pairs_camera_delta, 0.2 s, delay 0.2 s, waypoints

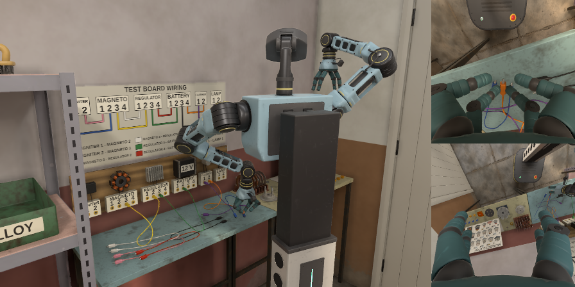R 542 -272 1508, 1 98 22, -93 9 -37, 112, tips 19 -66 131, 19 66 131, -19 66 131, -19 -66 131. L 137 325 1475, -3 94 33, -94 9 -33, 29, tips 19 23 109, 19 -23 109, -19 -11 132, -19 11 132. Base. Camera 692, -1 -98 -22

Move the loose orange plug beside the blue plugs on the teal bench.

R: position x=+0 y=+0 z=+1 | L: position x=-14 y=+38 z=-6 rotation rx=-0.5 ry=+6.4 rz=+1.4 grip=+1 thumb thumb_x=+0 thumb_y=+1 thumb_z=+0 index index_x=+0 index_y=-1 index_z=+0 middle middle_x=+0 middle_y=+18 middle_z=-8 ring ring_x=+0 ring_y=-18 ring_z=-8 | base forward=+0 left=+0 turn_left=+0.0
